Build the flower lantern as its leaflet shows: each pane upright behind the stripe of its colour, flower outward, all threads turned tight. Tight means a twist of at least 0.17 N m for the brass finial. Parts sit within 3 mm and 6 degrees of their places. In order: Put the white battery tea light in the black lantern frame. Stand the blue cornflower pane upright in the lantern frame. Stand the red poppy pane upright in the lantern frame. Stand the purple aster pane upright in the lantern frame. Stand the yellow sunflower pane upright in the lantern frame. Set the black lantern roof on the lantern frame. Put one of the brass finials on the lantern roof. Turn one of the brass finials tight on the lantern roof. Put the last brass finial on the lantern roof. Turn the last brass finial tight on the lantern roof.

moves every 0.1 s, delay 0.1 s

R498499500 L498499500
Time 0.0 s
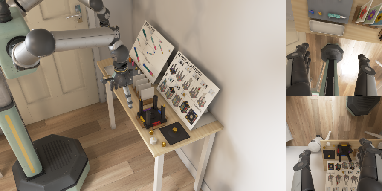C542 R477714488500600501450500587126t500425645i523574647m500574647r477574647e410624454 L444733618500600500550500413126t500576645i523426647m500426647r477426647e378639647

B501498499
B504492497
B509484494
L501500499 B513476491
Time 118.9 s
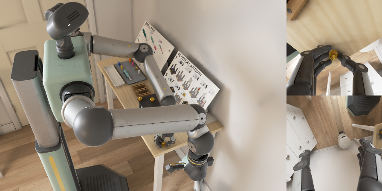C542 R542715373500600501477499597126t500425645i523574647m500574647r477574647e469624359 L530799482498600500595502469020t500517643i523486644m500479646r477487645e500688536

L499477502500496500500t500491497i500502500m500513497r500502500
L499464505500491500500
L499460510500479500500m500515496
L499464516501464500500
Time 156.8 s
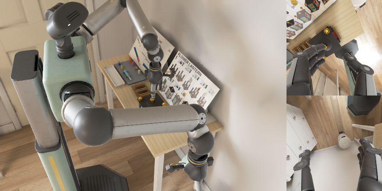C542 R542714373500600501477499597126t500425645i523574647m500574647r477574647e469624359 L516738520501600502477502403050t500534645i523467647m500467646r477467646e480633576

hold
hold
hold
hold
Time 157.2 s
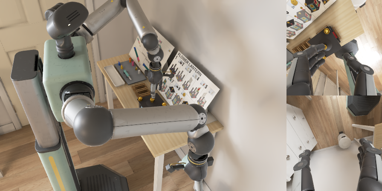C542 R542714373500600501477499597126t500425645i523574647m500574647r477574647e469624359 L516738520501600502477502403050t500534645i523467647m500467646r477467646e480633576

done
